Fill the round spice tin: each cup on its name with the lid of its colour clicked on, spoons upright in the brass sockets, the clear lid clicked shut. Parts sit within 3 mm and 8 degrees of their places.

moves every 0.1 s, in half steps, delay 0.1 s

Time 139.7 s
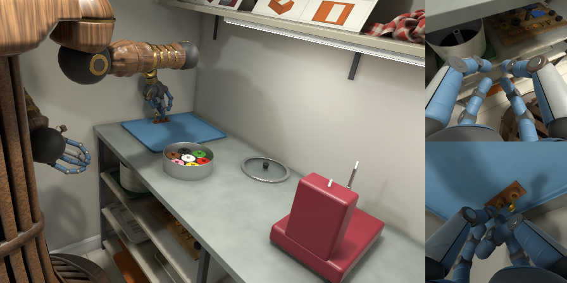C525 R446653656527594521438500579000t500489681i474500621m500508678r460500679e477557555 L379684554584549522551440439029t500525678i524500678m500476678r476500678e384618464

hold
hold
hold
R499480498
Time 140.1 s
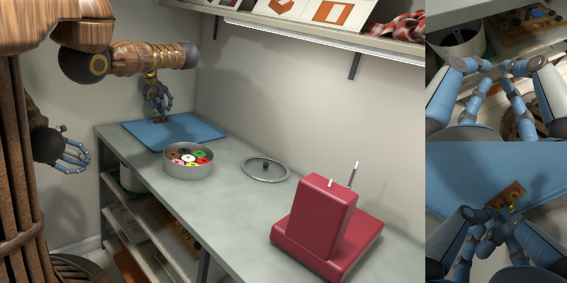C525 R446653656527594521438500579000t500489679i474500621m500508677r460500679e477557555 L379684554584549522551440439029t500525678i524500678m500476678r476500678e384618464

R499462498
R499446496500496500500
R498438490500492500500e517462489
R506440476500486500500e531460479
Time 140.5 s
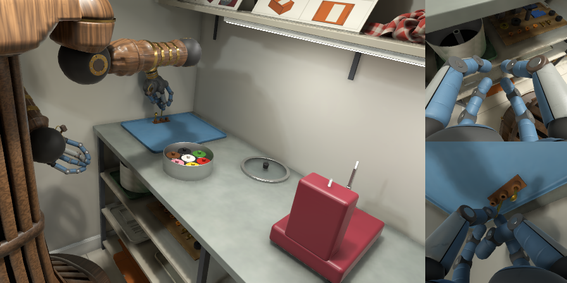C525 R446644656527594522436500577000t500489679i474500621m500508677r460500679e479553554 L379684554584549522551440439029t500525678i524500678m500476678r476500678e384618464

R512452459500480500500e547466466
R518466437498472501500e566474448
R522472420498466501500e577474433
R526482408500458500500e582478420
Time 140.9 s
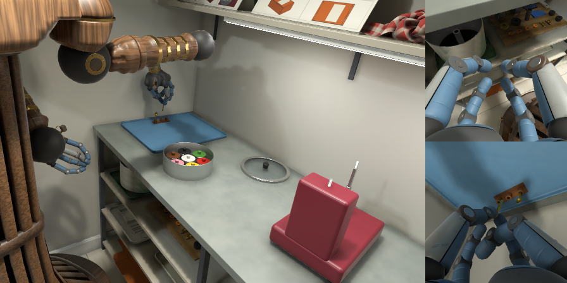C525 R449635645522594526424500564000t500489679i474500621m500508677r460500679e490544546 L379683554584549522551440439029t500525678i524500678m500476678r476500678e384618464

R527492401500452500500e582482409
R527496401498448501500e581486399
R526498404498444501500e572488399
R525500406498444501500e563488398
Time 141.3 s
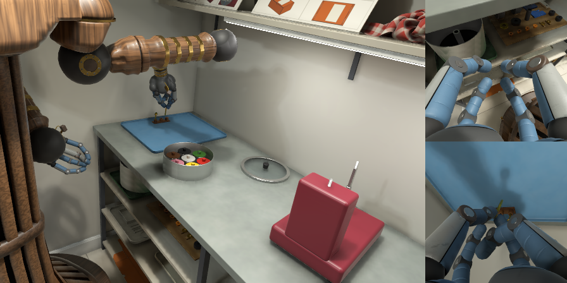C525 R456633624511594534405500532000t500489679i474500621m500508677r460500679e508539525 L379684554584549522551440439029t500525678i524500678m500476678r476500678e384618464

R526500408498446501500
R526500408498446501500
R526498408498444501500
R525500406498444501500
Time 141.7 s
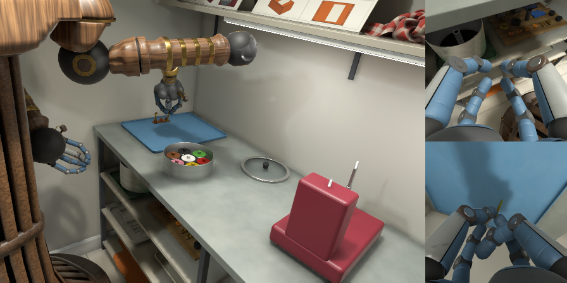C525 R461633604497594535401501490000t500489679i474500621m500508677r460500679e521536502 L379684554584549522551440439029t500525678i524500678m500476678r476500678e384618464

R527500405498446501500e529490394
R526500404498448501500e522490397
R526500404498448501500e516496399
R526500404498452501500e512500399
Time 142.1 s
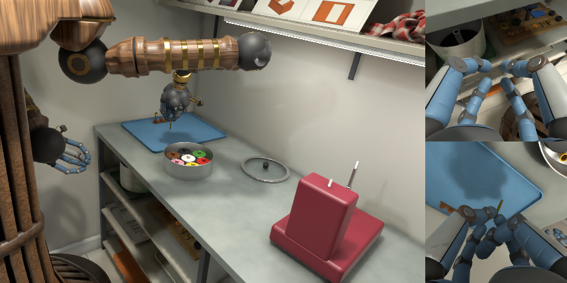C525 R467633582483594530413501450000t500489679i474500621m500508677r460500679e527534478 L379684554584549522551440439029t500525678i524500678m500476678r476500678e384618464

R527500405498460501500
R523502411498466501500
R521504423498474501500
R515508445498486501500e498504445
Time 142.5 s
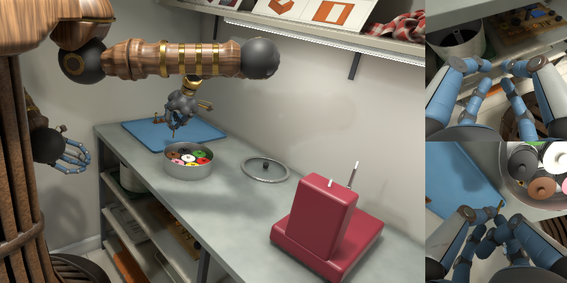C525 R473633561475594524432501427000t500489679i474500621m500508677r460500679e529535456 L379684554584549522551440439029t500525678i524500678m500476678r476500678e384618464

R508510465
R502506484
hold
R497498499
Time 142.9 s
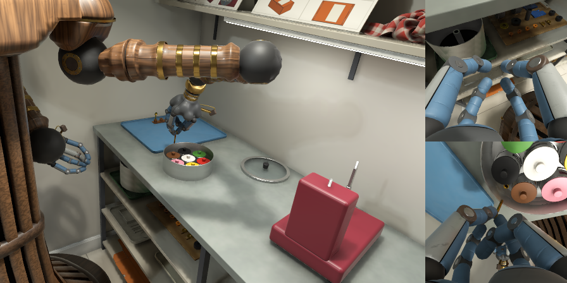C525 R475635555474594523434500425000t500489679i474500621m500508677r460500679e528535447 L379684554584549522551440439029t500525678i524500678m500476678r476500678e384618464

hold
hold
hold
R500516500
R501534502
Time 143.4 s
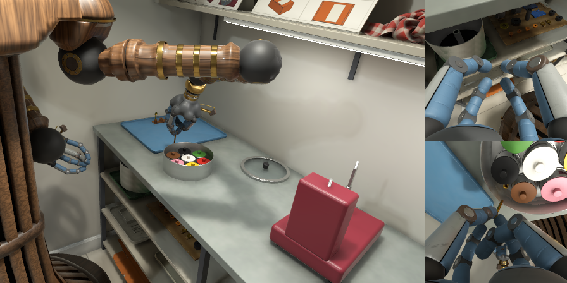C525 R475636555474594523434500425000t500489679i474500621m500508677r460500679e528535447 L379684554584549522551440439029t500525678i524500678m500476678r476500678e384618464

R501546502e505528507
R500550500
R497542499501500497500
R495530498
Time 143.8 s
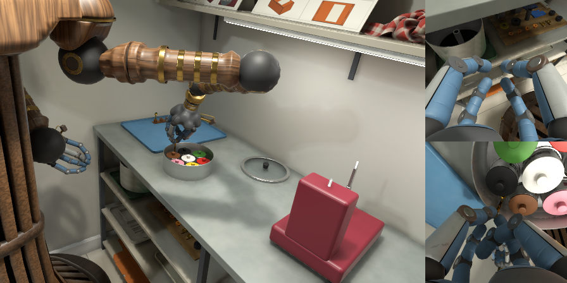C525 R475646555474594522434499425000t500489679i474500621m500508677r460500679e529542449 L379684554584549522551440439029t500525678i524500678m500476678r476500678e384618464

R495522498
R497518497
R497518497
R495518498
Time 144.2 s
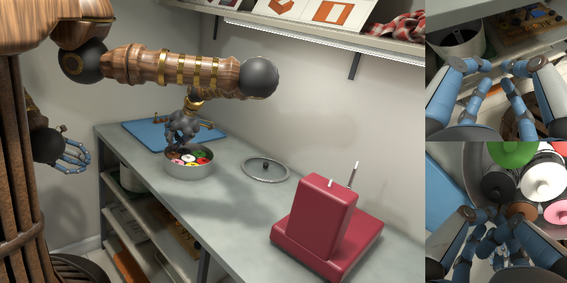C525 R475652555474594523434500425000t500489679i474500621m500508677r460500679e530546450 L379684554584549522551440439029t500525678i524500678m500476678r476500678e384618464

hold
R497500499
hold
hold
Rt500492500m500506501
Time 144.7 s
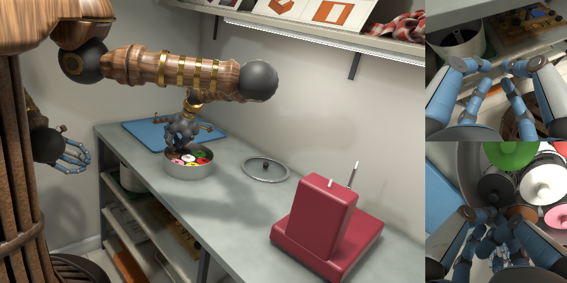C525 R475654555474594523434500425000t500489679i474500621m500508677r460500679e530548450 L379684554584549522551440439029t500525678i524500678m500476678r476500678e384618464

hold
Rt500491500m500506501
Rt500497500m500505501
Rt500503500m500502500
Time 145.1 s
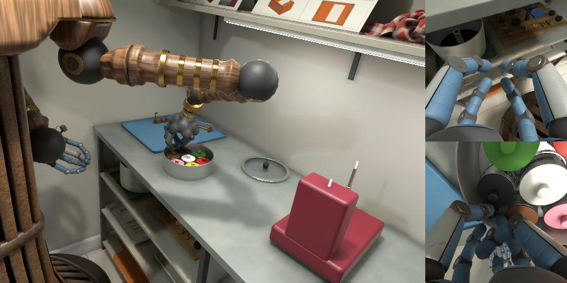C525 R475654555474594523434500425012t500481679i474500621m500513678r460500679e530548450 L379684554584549522551440439029t500525678i524500678m500476678r476500678e384618464

Rt500509499m500501500
Rt500506499m500499500
Rt500501500m500500501
hold
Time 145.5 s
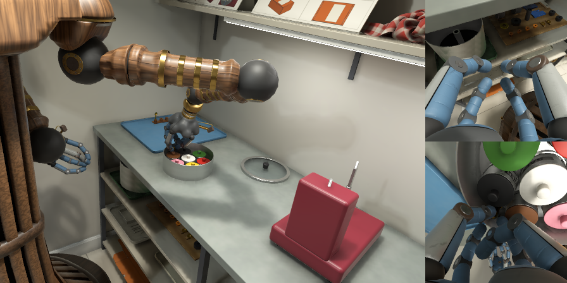C525 R475654555474594523434500425008t500487678i474500621m500515678r460500679e530548450 L379684554584549522551440439029t500525678i524500678m500476678r476500678e384618464

hold
R497480499e499482503
R498458501
R495444504500504500500
